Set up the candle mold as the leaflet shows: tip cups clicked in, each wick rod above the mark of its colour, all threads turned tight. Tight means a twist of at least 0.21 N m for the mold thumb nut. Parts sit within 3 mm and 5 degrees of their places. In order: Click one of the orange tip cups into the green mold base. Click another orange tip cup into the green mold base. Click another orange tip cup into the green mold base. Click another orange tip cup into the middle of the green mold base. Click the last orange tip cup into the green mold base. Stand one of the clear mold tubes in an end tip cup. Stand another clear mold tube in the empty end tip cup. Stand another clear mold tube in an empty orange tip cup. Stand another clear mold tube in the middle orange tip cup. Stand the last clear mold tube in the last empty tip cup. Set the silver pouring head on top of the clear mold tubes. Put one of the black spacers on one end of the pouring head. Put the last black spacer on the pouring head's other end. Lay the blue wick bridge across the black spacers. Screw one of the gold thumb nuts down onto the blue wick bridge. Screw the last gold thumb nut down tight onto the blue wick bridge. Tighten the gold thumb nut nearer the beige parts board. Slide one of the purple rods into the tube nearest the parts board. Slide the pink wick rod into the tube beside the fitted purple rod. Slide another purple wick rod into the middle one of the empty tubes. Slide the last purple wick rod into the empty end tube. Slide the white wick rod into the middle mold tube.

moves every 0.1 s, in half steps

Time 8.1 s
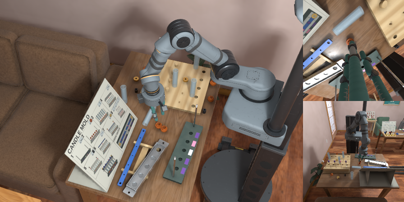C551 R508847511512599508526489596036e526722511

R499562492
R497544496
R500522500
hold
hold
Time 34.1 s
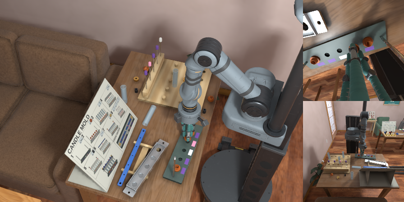C551 R543856488503600491501509600021e551725491

hold
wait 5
R500502498
R499506496
R501510496e486508500
R501510496
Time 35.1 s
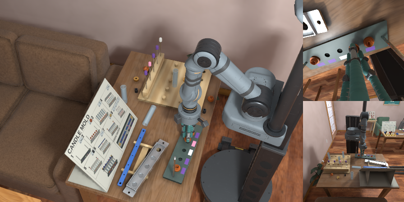C551 R543857487503599491501509600021e550726491

R500510498
R502510498
R500510498
R500510500
R500510500e490510502
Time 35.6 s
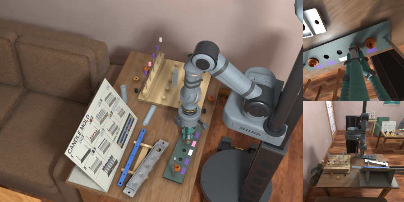C551 R544860487503599490501509600021e550728491

R498510500
R498512500e490510502
R500514500e488512504
R500516500e487516504
R498516500e487514504
